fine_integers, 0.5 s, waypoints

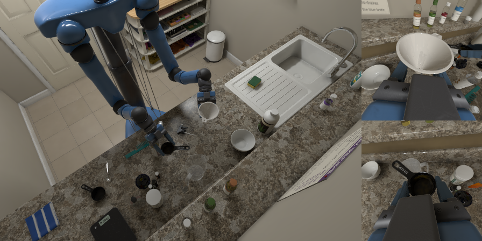R 714 -137 270, 75 14 -64, 18 -98 0, 67. L 713 131 314, 77 -52 -37, -57 -82 -1, 64. Base. Camera 1103 -300 1215, -43 29 -86, 61 79 -4
71436,-13744,27028,-27692,-2502,-12917,6736,71284,13090,31430,22519,-7062,15288,6425,0,0,0

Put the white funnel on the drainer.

71433,-13733,27035,-27693,-2501,-12920,6584,71279,13101,31437,22515,-7060,15290,6331,-6,14581,27
